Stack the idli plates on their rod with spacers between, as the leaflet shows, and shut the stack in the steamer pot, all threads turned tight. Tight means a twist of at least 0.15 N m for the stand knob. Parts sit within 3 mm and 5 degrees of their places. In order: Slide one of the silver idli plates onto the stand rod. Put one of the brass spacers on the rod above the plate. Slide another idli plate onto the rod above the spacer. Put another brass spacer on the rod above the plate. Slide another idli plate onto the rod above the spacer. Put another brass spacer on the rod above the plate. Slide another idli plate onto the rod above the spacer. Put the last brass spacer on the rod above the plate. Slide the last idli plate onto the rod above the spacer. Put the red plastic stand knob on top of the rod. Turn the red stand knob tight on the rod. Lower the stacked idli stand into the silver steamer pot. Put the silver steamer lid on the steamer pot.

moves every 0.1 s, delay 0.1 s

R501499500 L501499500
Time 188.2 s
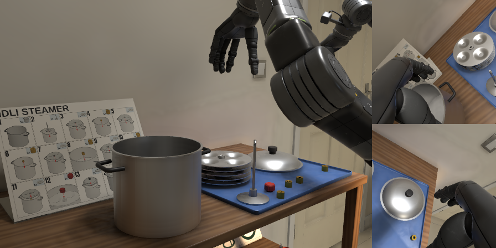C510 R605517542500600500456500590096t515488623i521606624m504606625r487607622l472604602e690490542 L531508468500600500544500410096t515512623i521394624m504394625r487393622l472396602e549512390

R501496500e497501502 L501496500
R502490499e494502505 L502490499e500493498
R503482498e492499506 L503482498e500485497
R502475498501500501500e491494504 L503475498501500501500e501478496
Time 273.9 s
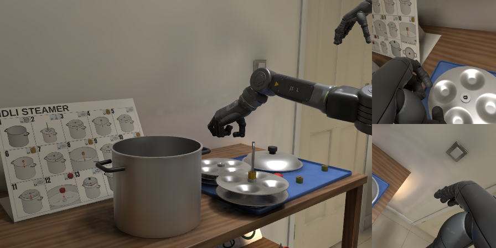C510 R649487593500600500435500576096t515488623i521606624m504606625r487607622l472604602e720479613 L531565530503594534600499492020t517477606i517429608m506456574r490460566l479461559e607529452

L495538522
L497528516
L499517510
L500506505
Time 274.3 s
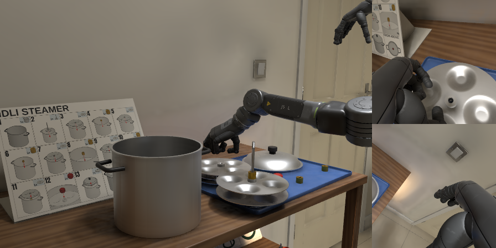C510 R648487593500600500435500576096t515488623i521606624m504606625r487607622l472604602e720479613 L528579538503594534600500492020t517477606i517429608m506456574r490460566l479461559e606537461

L501501501
hold
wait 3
L501497499
hold
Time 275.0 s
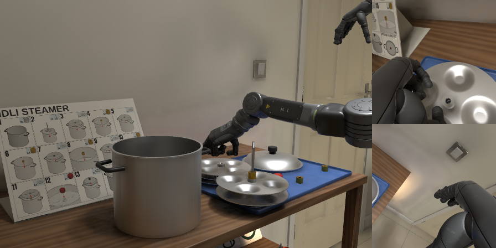C510 R648487593500600500435500576096t515488623i521606624m504606625r487607622l472604602e720479613 L528581539503594534600500492020t517477606i517429608m506456574r490460566l479461559e605538462

hold
hold
L502502502
L502507505
L503515509
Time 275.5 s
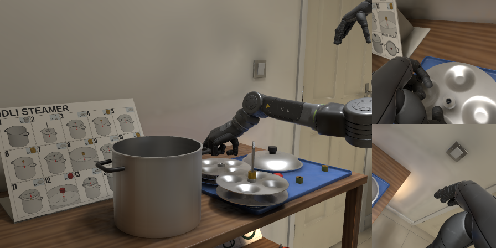C510 R648487593500600500435500576096t515488623i521606624m504606625r487607622l472604602e720479613 L528581539503594534600500492020t517477606i517429608m506456574r490460566l479461559e605538462

L503519511
L502519509
L502516506
L501512503
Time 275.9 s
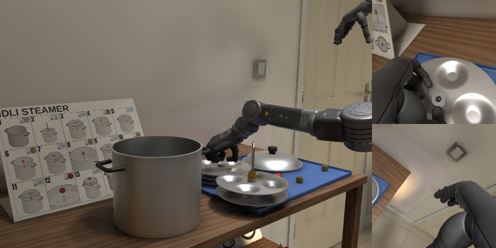C510 R648487593500600500435500576096t515488623i521606624m504606625r487607622l472604602e720479613 L528588542503594534600500492020t517477606i517429608m506456574r490460566l479461559e606542466

L502509502
L502504500
hold
hold
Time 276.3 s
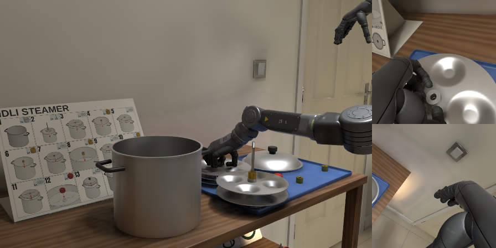C510 R649487593500600500435500576096t515488623i521606624m504606625r487607622l472604602e720479613 L528591543502594534600500492020t517477606i517429608m506456574r490460566l479461559e606543467

Lt500498500i500503500
Lt500492500i501508500
L502502500t500488500i501512500
Lt500493500i500502499
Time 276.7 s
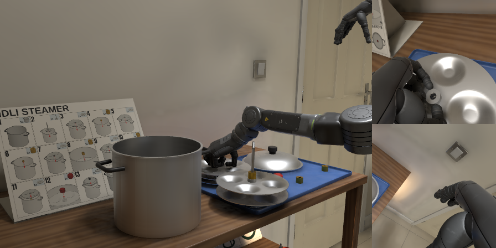C510 R649487593500600500435500576096t515488623i521606624m504606625r487607622l472604602e720479613 L528591543503594534600500492013t518473606i517434608m506456574r490460566l479461559e606543467

Lt500495498i501506497m500500498r500500498l500500498
Lt501489495i503512493m500500497r500500497
L500501500t501487494i503515492m500500497r500500497l501500497
L501496500t501484493i503516492m500500497r500500497
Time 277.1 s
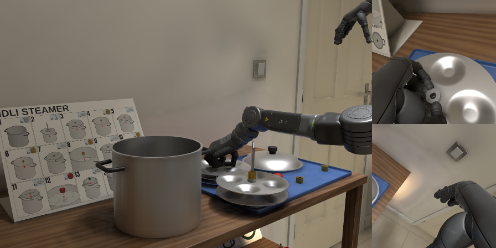C510 R649487593500600500435500576096t515488623i521606624m504606625r487607622l472604602e720479613 L528591543503594534600500492010t518471605i518435607m506456572r490460564l479461558e606543467

L501488500m500500497r500500497l501500498
L502477499500501500500t500486494i502515493m500500497r500500497l500500498
L502465497t501488495i501513494m500500497r500500497l500500498
L503454495501502500500t501492497i501509496m500500497l500500498
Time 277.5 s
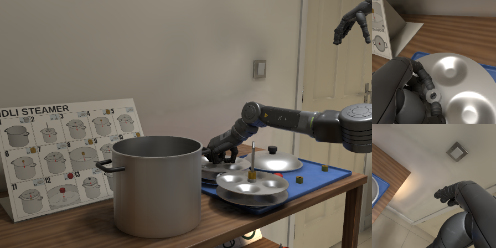C510 R648487593501600500435500576096t515488623i521606624m504606625r487607622l472604602e720479613 L528587543503594534600500491010t517471606i518435608m506456568r490460560l479461555e606542467

L503446494501503500500t501491496m500500497r500499497l500499498e496479492
L504442492500504500500t501489495i502511494m500500497l500499498
L505442491500504500500t501488494i502513493m500499498
L507446485500504500500t501486493i502514492m500499498r499499499l500499499
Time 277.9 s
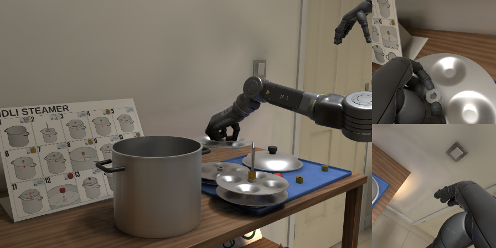C510 R649487593500600500435500576096t515488623i521606624m504606625r487607622l472604602e720479613 L529567540504594534599500488010t518471606i518436608m506456564r490459557l479460552e604535463

L508449476500504500500t501484493i503516492
L512458465500505500500t502484492i504516491r500499499l500499499
L515468456500505500500r500498499
L518480449500505500500
